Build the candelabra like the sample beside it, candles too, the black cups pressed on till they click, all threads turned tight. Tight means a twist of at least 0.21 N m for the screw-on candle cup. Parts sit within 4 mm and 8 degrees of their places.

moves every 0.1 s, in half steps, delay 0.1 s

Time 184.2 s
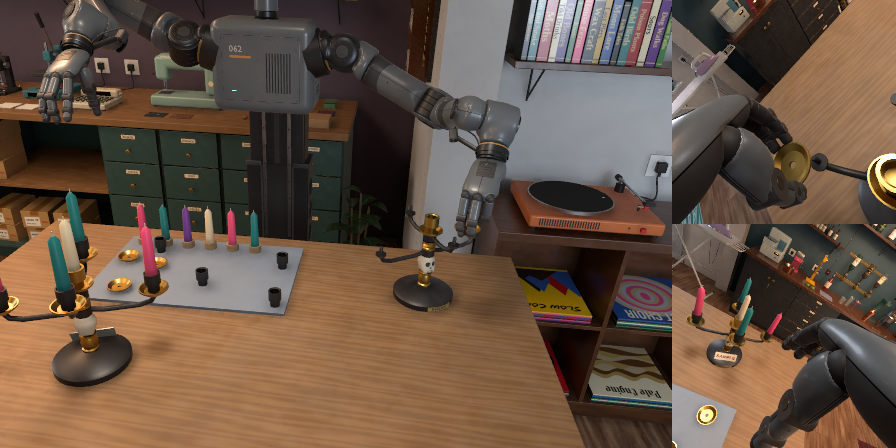C526 R368574526512598484483486402096t517487622i529606623m506607625r482607621e333520642 L575615492500600500535500594045t516488623i526426625m506426625r487458558e571582600

L489500502498500499500t499492500m500506498r500499499
L489500502
L489502502498500499500
L489504502
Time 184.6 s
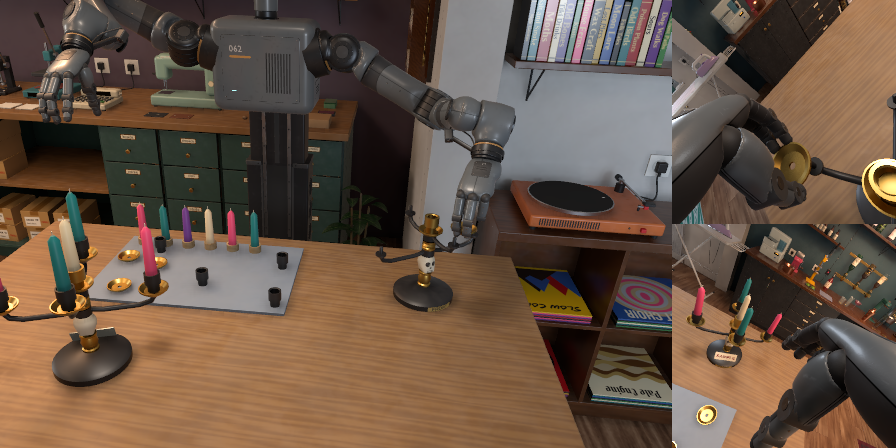C526 R368574526512598484483486402096t517487622i529606623m506607625r482607621e333520642 L573615492500600499535501594045t515489624i526427624m506427624r486457557e571582601

L491504501498500499500
L491504501t501491499m500505499
L491504501499500497500
L493506502
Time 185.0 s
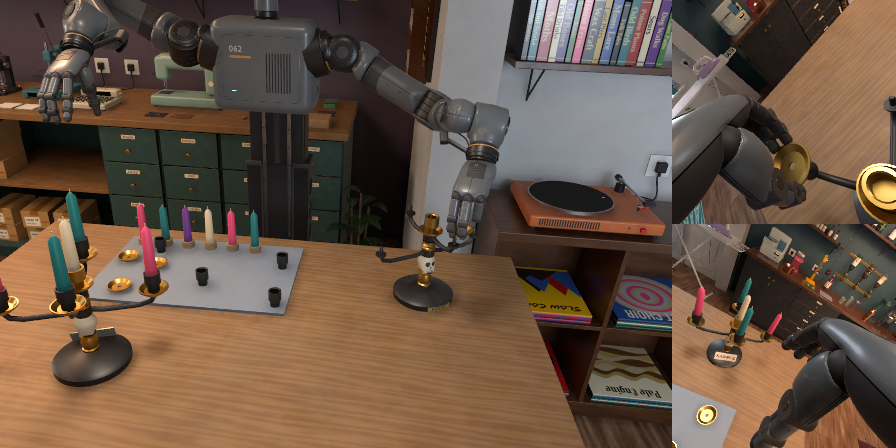C526 R368574526512598484483486402096t517487622i529606623m506607625r482607621e333520642 L571616492501600498535501594045t515489624i526427624m506427625r486457557e571583602

L495508502
L495510502
L497510501
L500510500
